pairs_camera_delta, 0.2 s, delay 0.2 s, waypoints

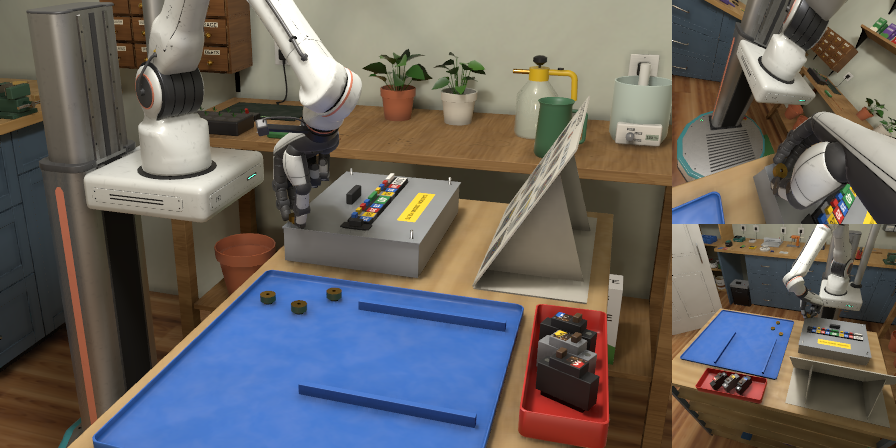R -75 -20 1450, 1 93 37, -36 -34 87, 18, tips 20 44 176, 34 85 178, 9 83 177, -14 59 82, -31 59 74. Base. Camera 599, -2 -93 -36

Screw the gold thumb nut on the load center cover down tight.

position x=+0 y=+1 z=-1 rotation rx=-0.6 ry=-43.5 rz=-17.2 grip=+12 thumb thumb_x=+1 thumb_y=-5 thumb_z=+0 index index_x=+0 index_y=+7 index_z=+0 middle middle_x=+0 middle_y=+9 middle_z=+0 ring ring_x=+0 ring_y=-2 ring_z=+4 little little_x=+1 little_y=-1 little_z=+2 | base forward=+0 left=+0 turn_left=+0.0
